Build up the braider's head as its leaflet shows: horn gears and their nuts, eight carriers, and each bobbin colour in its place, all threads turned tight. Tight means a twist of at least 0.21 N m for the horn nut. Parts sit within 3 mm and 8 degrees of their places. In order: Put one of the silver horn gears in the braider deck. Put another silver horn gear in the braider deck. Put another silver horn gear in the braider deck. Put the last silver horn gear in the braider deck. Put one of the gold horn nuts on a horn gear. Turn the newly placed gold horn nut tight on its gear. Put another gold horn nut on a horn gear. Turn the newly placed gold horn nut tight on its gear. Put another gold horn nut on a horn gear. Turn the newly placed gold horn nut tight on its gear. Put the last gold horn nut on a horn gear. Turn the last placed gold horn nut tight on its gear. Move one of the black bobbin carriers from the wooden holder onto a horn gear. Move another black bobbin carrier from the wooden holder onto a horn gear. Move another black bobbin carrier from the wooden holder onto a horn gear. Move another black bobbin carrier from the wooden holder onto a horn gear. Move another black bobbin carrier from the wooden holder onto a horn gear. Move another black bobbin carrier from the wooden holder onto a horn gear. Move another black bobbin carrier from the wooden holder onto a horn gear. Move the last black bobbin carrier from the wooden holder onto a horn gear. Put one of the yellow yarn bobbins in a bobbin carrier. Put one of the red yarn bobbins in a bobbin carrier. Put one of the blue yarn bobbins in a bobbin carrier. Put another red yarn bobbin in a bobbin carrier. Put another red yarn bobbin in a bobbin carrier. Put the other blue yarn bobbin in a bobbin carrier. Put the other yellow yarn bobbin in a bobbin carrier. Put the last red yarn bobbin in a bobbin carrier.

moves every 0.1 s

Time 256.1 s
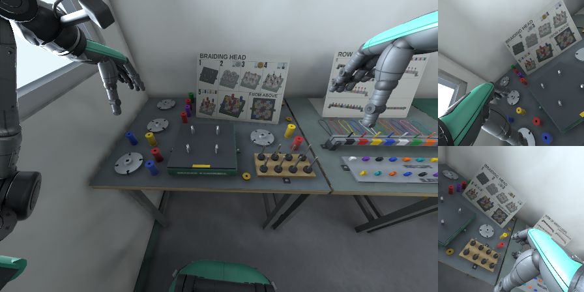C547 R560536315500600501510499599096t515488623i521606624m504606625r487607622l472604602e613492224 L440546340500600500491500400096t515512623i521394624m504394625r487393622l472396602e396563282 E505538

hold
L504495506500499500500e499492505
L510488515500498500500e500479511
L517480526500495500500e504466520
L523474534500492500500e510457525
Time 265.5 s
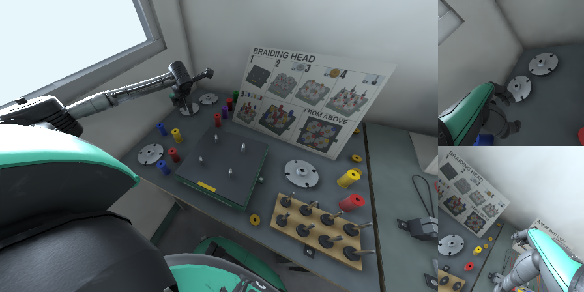C551 R590535281500600501552499585096t515488623i521606624m504606625r487607622l472604602e599491176 L457597389500600500548500412038t515480625i524427625m506426625r490460566l478461560e402546313 E531543

L495492526
L493491536
L492495537
L494503529
L496509517
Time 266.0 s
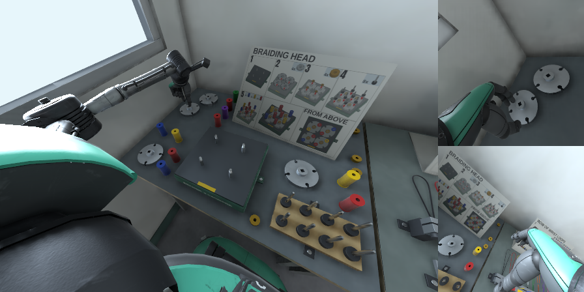C551 R590535281500600501552499585096t515488623i521606624m504606625r487607622l472604602e599491176 L454595403501600499548499412038t515480625i524427625m506426625r490460566l478461560e409549317 E531543

L498508507
hold
hold
L498502510
L496505520500500501500e512501507
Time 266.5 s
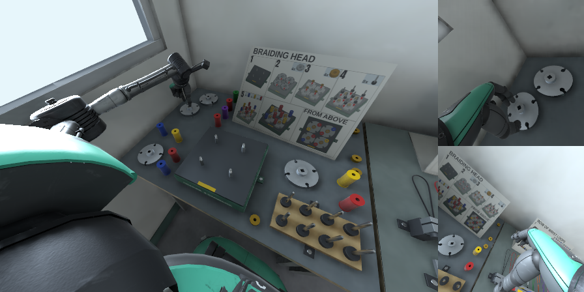C551 R590535281500600501552499585096t515488623i521606624m504606625r487607622l472604602e599491177 L453598408501600500548500412038t515480625i524427625m506426625r490460566l478461560e410550318 E531543

L497512517
L499516507
L500520500
L500518499
L500514500
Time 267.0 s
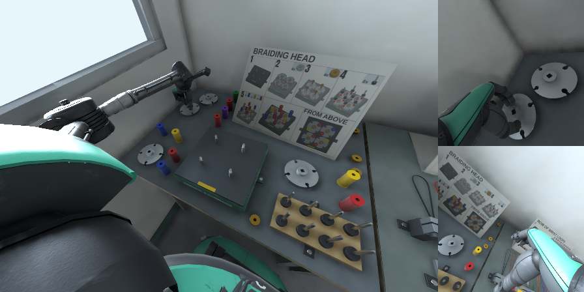C551 R590535281500600501552499585096t515488623i521606624m504606625r487607622l472604602e599491176 L453606411500600500548500412038t515480625i524427625m506426625r490460566l478461560e414552320 E531543

L500508500
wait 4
L500501500
L500502500
L500502500
hold
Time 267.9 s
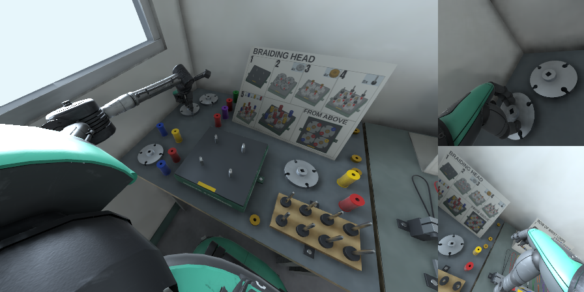C551 R590535281500600501552499585096t515488623i521606624m504606625r487607622l472604602e599491176 L453608411500600500548500412038t515480625i524427625m506426625r490460566l478461560e414553320 E531543

hold
L500501500
hold
L500500500
Lt501500499
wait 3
Lt500496500i500505500m500505500
Lt499490501i500510500m500511500
Lt499490501i500511500m500512500
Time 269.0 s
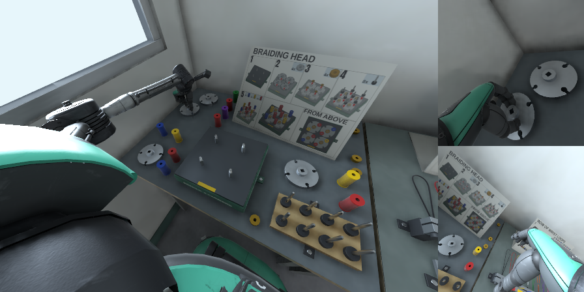C551 R590535281500600501552499585096t515488623i521606624m504606625r487607622l472604602e599491176 L453608411500600500548500412026t515474624i524433625m506432626r490460566l478461560e414553320 E531543

Lt500491500i500505500m501500500
Lt501496499m500503499
Lt501485495i499506498m500508496r500500498l501499498
Lt502476491i498512496m499515494r500500497
Lt503473489i498515495m499517493l501500497
L500494499t502475491i498513496m499516494r500500497l501500497
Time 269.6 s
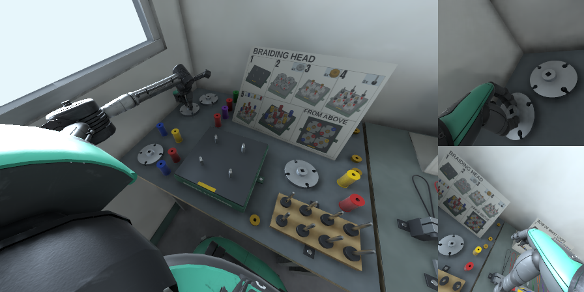C551 R590535281500600501552499585096t515488623i521606624m504606625r487607622l472604602e599491176 L453608411500600500548500412021t515470624i524436625m506433625r490460564l479461557e414553320 E531543

L501482498t502481494i498510497m500513496r500500497
L505468492t502480493i498510497r500500497l500500498
L511459480500502500500t502476492i498511497m500515495r500500497l500500498
L517459468t502473490i498513496m500516493l500500498
L521467460500502500500r500499497l500499498
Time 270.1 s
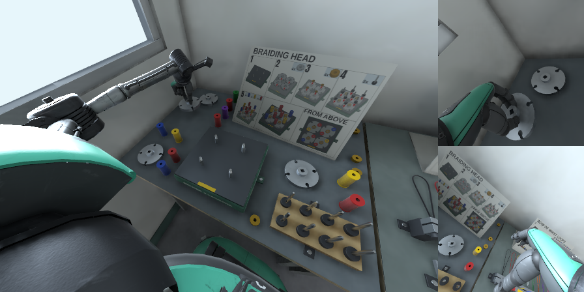C551 R590535281500600501552499585096t515488623i521606624m504606625r487607622l472604602e599491176 L457592401500600500547500412021t515471624i524436625m506433626r490460559l479460554e410549318 E531543

L524476455500503500500l500499498
L526483452499503500500t502474490r500499498
L527486451499503499500e492493496
L527487451499503499500i498511496r500499499l500499499e496494498
L526487451499503500500e499497500
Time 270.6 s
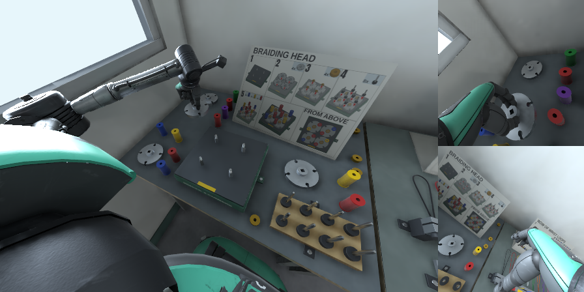C551 R590535281500600501552499585096t515488623i521606624m504606625r487607622l472604602e599491176 L469585380500600501543501409021t515471624i524437625m507433626r490459557l478459552e405545315 E531543

L527486451499503500500e503500502
L527487451499503500500t502475491m499515494r499499499
L527487451499503500500
L527490451499503500500
L527492452e519507512
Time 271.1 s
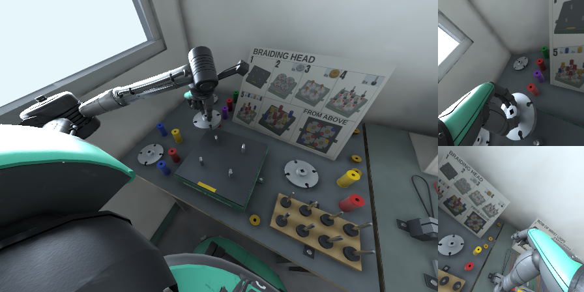C551 R590535281500600501552499585096t515488623i521606624m504606625r487607622l472604602e599491176 L482580356500600501538501407021t515471624i525437625m507433626r490458556l478459551e409547318 E531543

L523497459499502500500e517498512
L516504469e513492510
L509507481e507494506
hold
L501500498
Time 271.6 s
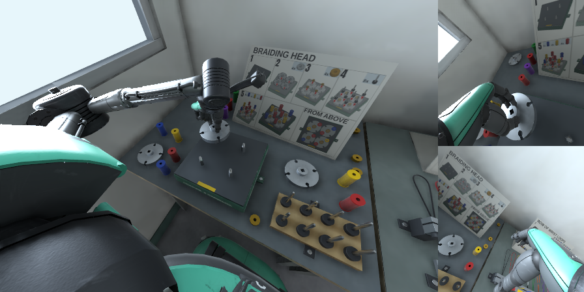C551 R590535281500600501552499585096t515488623i521606624m504606625r487607622l472604602e599491176 L489581342500600500536500407021t515471624i525437625m507433626r490458556l478459551e414546321 E531543

hold
hold
L501500499
L501503499
L500507499
L500509499
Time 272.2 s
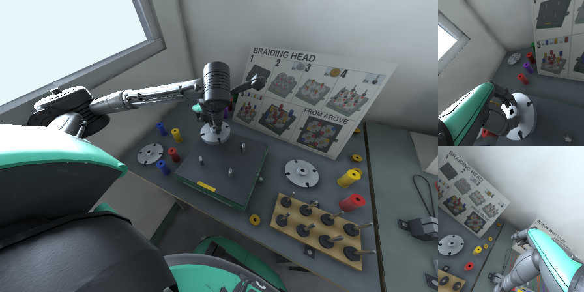C551 R590535281500600501552499585096t515488623i521606624m504606625r487607622l472604602e599491176 L489584342500600500536500407021t515471624i525437625m507433626r490458556l478459551e414546321 E531543

L500509499
L500507500
L500505500
L500504500
hold
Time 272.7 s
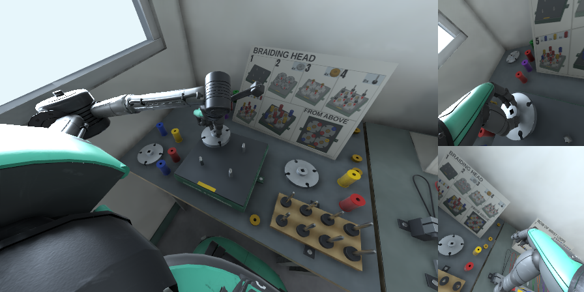C551 R590535281500600501552499585096t515488623i521606624m504606625r487607622l472604602e599491176 L489587342500600500536500407021t515471624i525437625m507433626r490458556l478459551e413548321 E531543

hold
L499499500
hold
L500499499
L501500499
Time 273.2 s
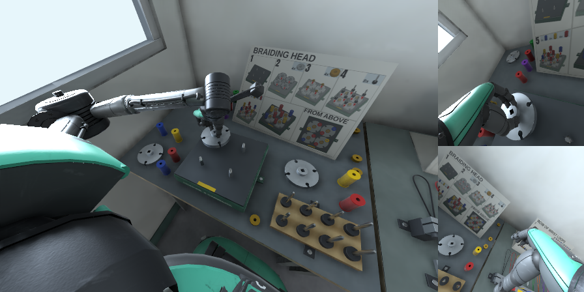C551 R590535281500600501552499585096t515488623i521606624m504606625r487607622l472604602e599491176 L489587342500600500536500407021t515471624i525437625m507433626r490458556l478459551e413548320 E531543

L501502499
L500504500
L500504500
L500504500
L500505499
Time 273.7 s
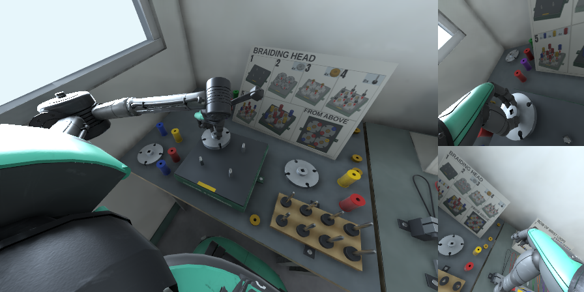C551 R590535281500600501552499585096t515488623i521606624m504606625r487607622l472604602e599491176 L489590342500600500536500407021t515471624i525437625m507433626r490458556l478459551e413548320 E531543

L500504499
hold
L500500500
hold
hold
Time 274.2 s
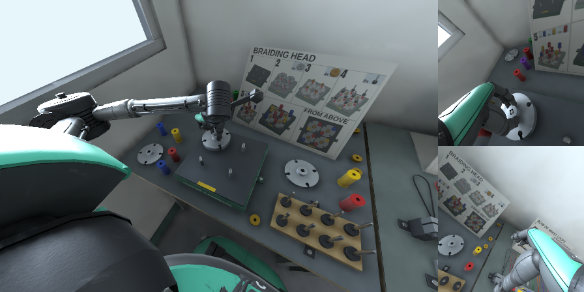C551 R590535281500600501552499585096t515488623i521606624m504606625r487607622l472604602e599491176 L489591342500600500536500407021t515471624i525437625m507433626r490458556l478459551e413549320 E531543

L500505499
L500511499
L500511499
L500507500
hold
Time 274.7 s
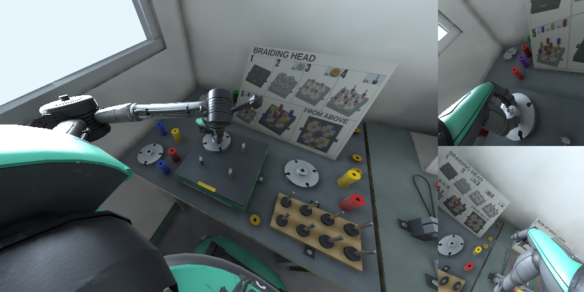C551 R590535281500600501552499585096t515488623i521606624m504606625r487607622l472604602e599491176 L489595342500600500536500407021t515471624i525437625m507433625r490458556l478459551e413550320 E531543

hold
Lt503474490r500499499
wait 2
L500502499t501486496i499505498m499508497
Lt499500500i500501500m500501500r500501500
Lt500501500i500499500m500499500
Lt500502500i500499500m500499500
Lt500502500i500498500m500498500
Lt500503500i500497500m500497500
Lt500508500i500492500m500492500r500501502l500500502
Lt500509500i499490500m500492500r500501506l500501503
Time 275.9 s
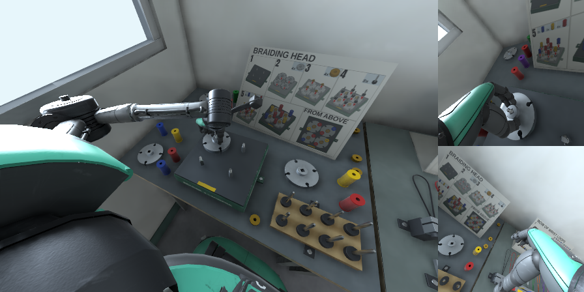C551 R590535281500600501552499585096t515488623i521606624m504606625r487607622l472604602e599491176 L489595342500600500536500407032t515477624i525431625m506428625r490459557l478459552e413550320 E531543

Lt500508500i499490500m500493500l501503504
Lt500505500i498493500l501502505
L499494500i499495501m500497501r500500502l500500503
L499482501t500499501i500498501r500501504l500500504
L499473509500501500500t500491499i500504500m500503500l501500502
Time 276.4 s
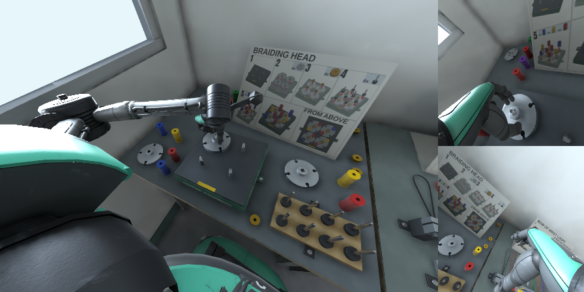C551 R590535281500600501552499585096t515488623i521606624m504606625r487607622l472604602e599491176 L489591342500600500536500407045t515482624i523422626m506422626r490460564l478461558e413549320 E531543

L497471521500502500500t501481497i500510499m500509498r500500499l501500499
L495477536500504500500t500499500i500504500m500504500r500500501l501500501e494485499
L493486548500505500500t500496500i500503500m500503500r500499500l501500500
L492494556500506500500t499509502i500497501m500498501r500500502l500500502
L491500559501507500500r500500501
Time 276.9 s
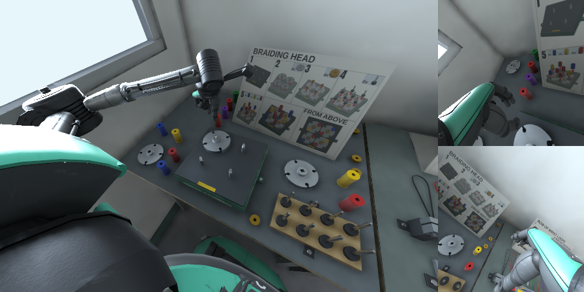C551 R590535281500600501552499585096t515488623i521606624m504606625r487607622l472604602e599491176 L486583364500600499529499404033t515476624i523428626m506428625r490460565l479461559e411544320 E531543

L491502560501507500500
L491503559501508500500
L492502559501508499500
L492502559502509499500
L491502560502508500500e514499508
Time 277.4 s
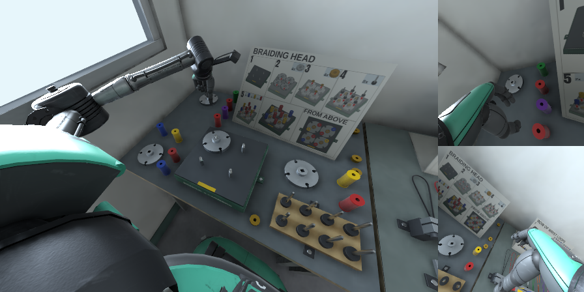C551 R590535281500600501552499585096t515488623i521606624m504606625r487607622l472604602e599491176 L482584393500600499515499401038t515479625i523427626m506427625r490460566l479461560e414545322 E531543

L491503559502508500500
L492503559501508500500
L492505559501508500500
L492510557502507500500
L492518554502506499500
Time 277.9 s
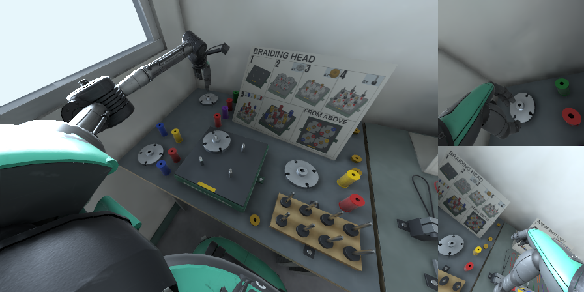C551 R590535281500600501552499585096t515488623i521606624m504606625r487607622l472604602e599491176 L478588422500600499502499400038t515479625i523427626m506427625r490460566l479461560e428545327 E531543

L494525542502504500500
L496527526502503500500
L499522512
L499512504
hold
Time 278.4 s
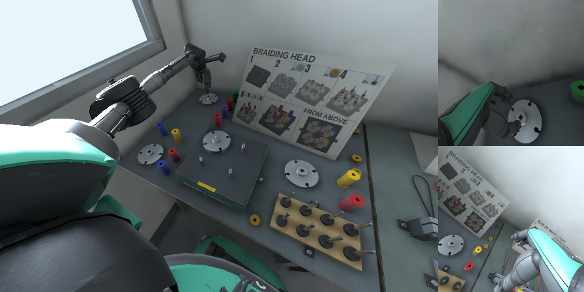C551 R590535281500600501552499585096t515488623i521606624m504606625r487607622l472604602e599491176 L477597432500600499498499400038t515479625i523426626m506427625r490460566l479461560e441547330 E531543

hold
hold
L499505498
L498510496
L498515496
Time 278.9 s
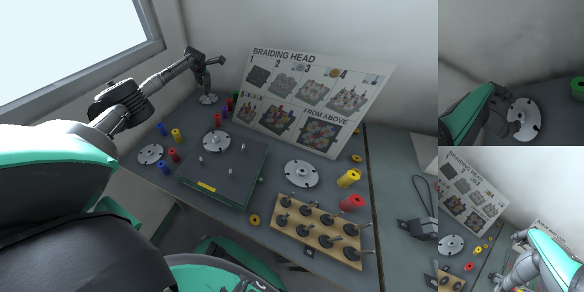C551 R590535281500600501552499585096t515488623i521606624m504606625r487607622l472604602e599491176 L476600431500600500498500400038t515479625i523426626m506427625r490460566l479461560e439548329 E531543

L500517498
L501518499
L501518500
L500513500
L499507500
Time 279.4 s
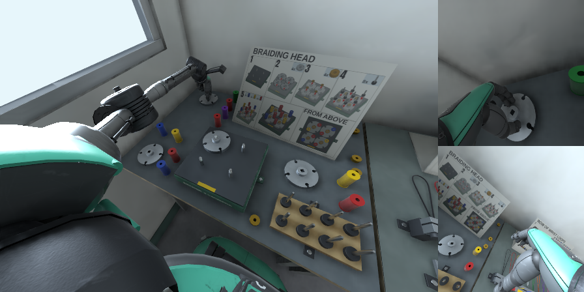C551 R590535281500600501552499585096t515488623i521606624m504606625r487607622l472604602e599491176 L476608431500600500498500400038t515479625i523427626m506427625r490460566l479461560e441551329 E531543

hold
hold
Li501500499
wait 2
Lt500493500i500506500m500506500
Lt500488500i500511501m500511500
Li500511501m500512500
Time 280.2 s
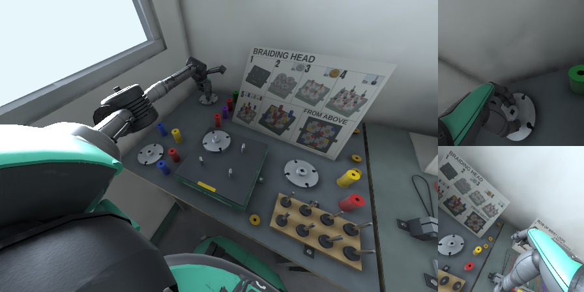C551 R590535281500600501552499585096t515488623i521606624m504606625r487607622l472604602e599491176 L476608431500600500498500400033t515478625i524429625m506430625r490460566l479461560e441552329 E531543

Lt501494499i499501500m500502500
Lt502485495i499503498m500506497r500500498l500500498
L500502500t503475490i498508496m500510494r500500497
L500494499500502500500t503472490i498510496m499512494l501500497
L501481498500504500500t503472489i498511496m499513494r500500497
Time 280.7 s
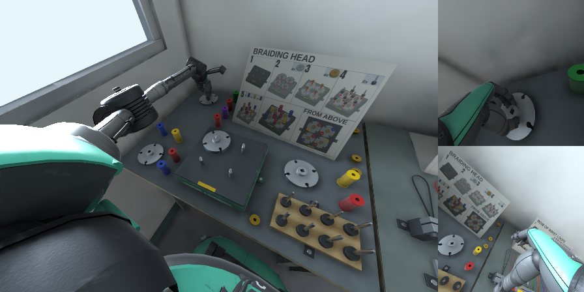C551 R590535281500600501552499585096t515488623i521606624m504606625r487607622l472604602e599491177 L476608430500600500498500400022t515472624i524435625m506434625r490460564l478461558e440552329 E531543

L505467490500509500500t502473490m499514494r500500497l501499497e477488499
L510458476500514500500
L513462461500519500500r500500497l500500498
L516471452500522499500l500500498
L518482447499525499500r500499497l500500498
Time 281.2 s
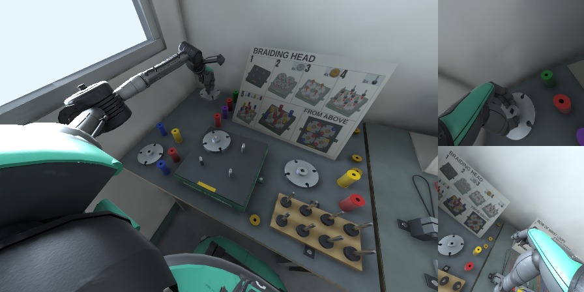C551 R590535281500600501552499585096t515488623i521606624m504606625r487607622l472604602e599491176 L481592417500600501473501404022t515471624i523434625m505433625r490460559l479460554e423547325 E531543

L520486445499527500500
L520489444499529500500l500499498
L520489444499531499500
L519490444498532499500t501474490r500499499
L520489445499532499500
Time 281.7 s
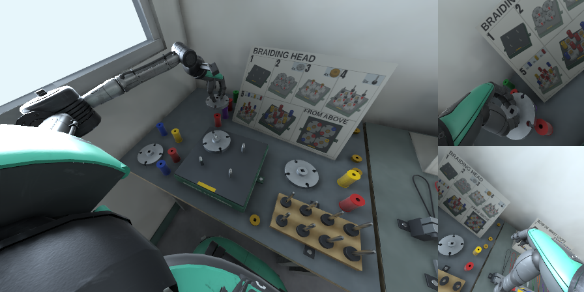C551 R590535281500600501552499585096t515488623i521606624m504606625r487607622l472604602e599491176 L491587390500600501430500429022t515471624i523434625m505433625r490459557l478459552e409545318 E531543

L520489445499532500500
L520490445499532500500r499499499l500499499e492493495
L520490445499531500500
L520489445499530499500
L521489444499529499500
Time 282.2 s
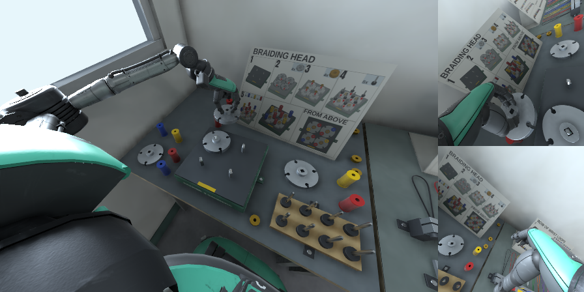C551 R590535281500600501552499585096t515488623i521606624m504606625r487607622l472604602e599491176 L500583362499600501403500475022t515471624i523435625m505433625r490458556l478458551e405543316 E531543

L520490445499527499500
L520491445499524500500
L520494446499522500500
L518499453499518500500
L513506465499512499500
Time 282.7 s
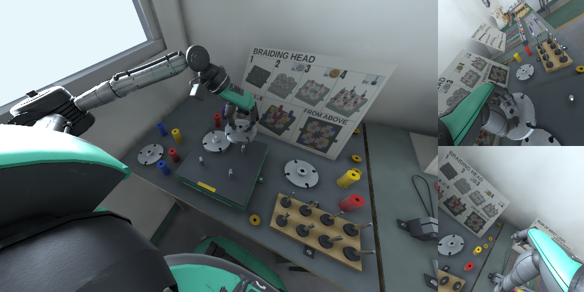C551 R590535281500600501552499585096t515488623i521606624m504606625r487607622l472604602e599491176 L510580336500600501401499515022t515471624i523435625m505433625r490458556l478458551e408545318 E531543

L507508479499507500500
L503505491
L501500497
L500499499500500499500
hold
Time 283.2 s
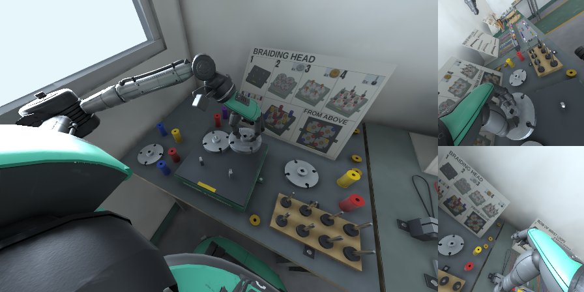C551 R590535281500600501552499585096t515488623i521606624m504606625r487607622l472604602e599491176 L512583330500600500402500521022t515471624i523435625m505433625r490458556l478458551e409546318 E531543

L500498500
hold
Lt500474490i499511497m500515494r500499500
hold
L500498500
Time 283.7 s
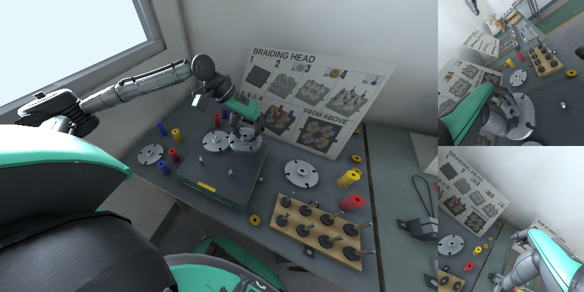C551 R590535281500600501552499585096t515488623i521606624m504606625r487607622l472604602e599491176 L512582330500600500402500521022t514471624i524435625m505433625r490457556l478458551e409546318 E531543

hold
hold
hold
L499501498500498500500
L498503497500497500500
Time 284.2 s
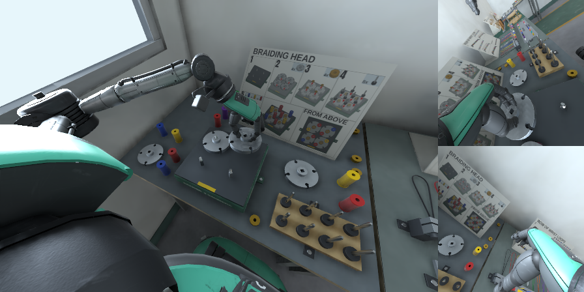C551 R590535281500600501552499585096t515488623i521606624m504606625r487607622l472604602e599491176 L512582330500600500402500520022t513471624i524435625m505433625r490457556l478458551e408546318 E531543

L498504497
L499504499
L500504500t503474491m500516493
L500504500
L500504500
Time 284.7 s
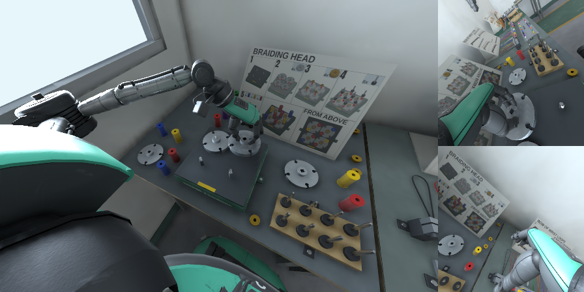C551 R590535281500600501552499585096t515488623i521606624m504606625r487607622l472604602e599491176 L511585330500600500402500518022t513471624i524435625m506433625r490457556l478458551e408546317 E531543

L499505500
L499505500
L500505499
hold
hold
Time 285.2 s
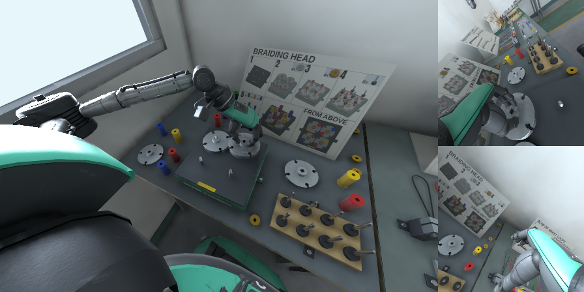C551 R590535281500600501552499585096t515488623i521606624m504606625r487607622l472604602e599491176 L511588330500600500402500518022t513471624i524435625m506433625r490457556l478458551e407547317 E531543

hold
L500501500
L500503500t504474490
L500504500
L500504500
L500505499
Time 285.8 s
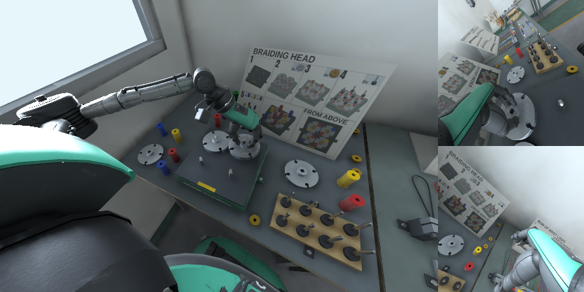C551 R590535281500600501552499585096t515488623i521606624m504606625r487607622l472604602e599491176 L511590330500600500402500518022t514471624i524435625m506433625r490457556l478458551e407547317 E531543

L500506499
hold
hold
hold
hold
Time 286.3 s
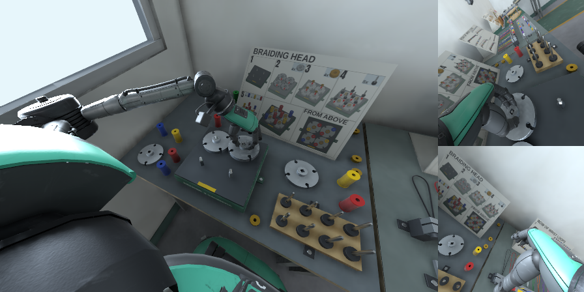C551 R590535281500600501552499585096t515488623i521606624m504606625r487607622l472604602e599491176 L511592330500600500402500518022t514471624i524435625m506434625r490457556l478458551e407548317 E531543

L500505500e499498500
L500511500e499499500
L500512499
L501507499
hold
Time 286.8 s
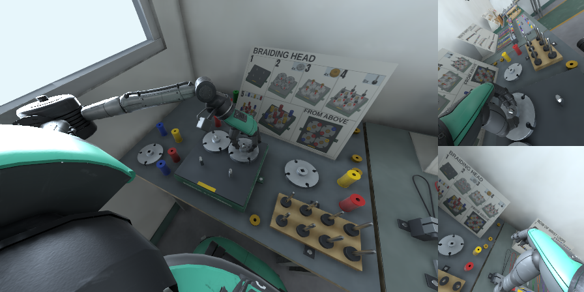C551 R590535281500600501552499585096t515488623i521606624m504606625r487607622l472604602e599491176 L511595330500600500402500518022t514471624i524435625m506434625r490457556l478458551e407547316 E531543

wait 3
L500501499t501486496i499505499m500508497
Lt500499500i500500501m500501500
Lt500501500i500499500m500499500
Lt500501500i500498500m500498500
Lt500501500i500498500m500498500
Lt500502500i500497500m500497500
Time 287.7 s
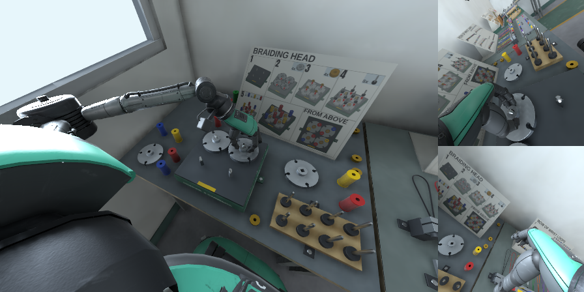C551 R590535281500600501552499585096t515488623i521606624m504606625r487607622l472604602e599491176 L511595330500600500402500518026t514474624i524433625m506432625r490457556l478458551e407548317 E531543

Lt501508500i500493500m500493500r500502503l500502503
Lt501509500m500495500r500503504
Lt502509500r500502506l501502506
Lt501507500i500498500l501500504
L499496500t501505500m501500500l501500503
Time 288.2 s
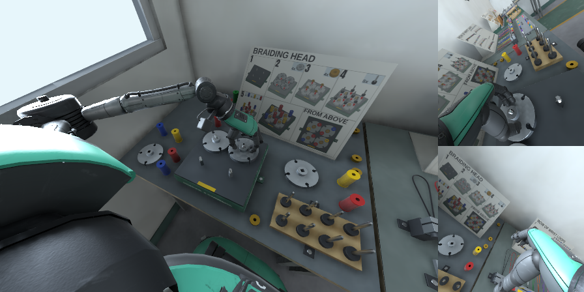C551 R590535281500600501552499585096t515488623i521606624m504606625r487607622l472604602e599491176 L511596330500600500402500518041t515483624i524427625m506426625r490460562l478460556e407548317 E531543

L499486500t501503500r500500502l500500502
L502474502500495500500t500498500r500500502
L506465504500487500500t500496500r500500502l500500502
L512465507500480500500r500500502
L519469511500475500500
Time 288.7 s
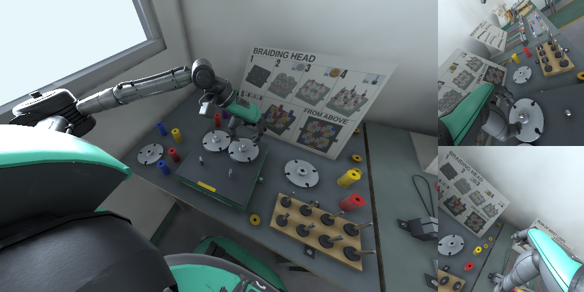C551 R590535281500600501552499585096t515488623i521606624m504606625r487607622l472604602e599491176 L514583331500600500400500503041t516482624i524426625m507426625r490459565l478460559e408545318 E531543

L523477514500476501500l501501501
L521483513500482501500t499499500r500500501
L515490509500490500500
hold
L501499501501499500500
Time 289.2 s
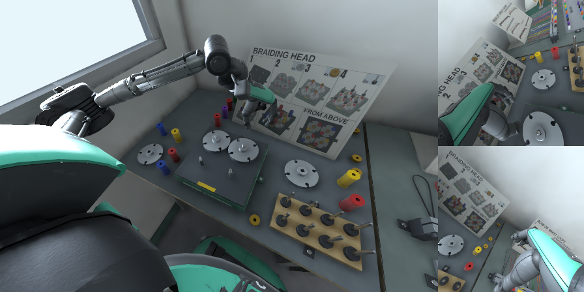C551 R590535281500600501552499585096t515488623i521606624m504606625r487607622l472604602e599491176 L522576336500600499403500477040t515481624i524426625m507426625r490460566l479461560e416546323 E531543

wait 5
L500500499
hold
hold
L500500500
hold
B500500501
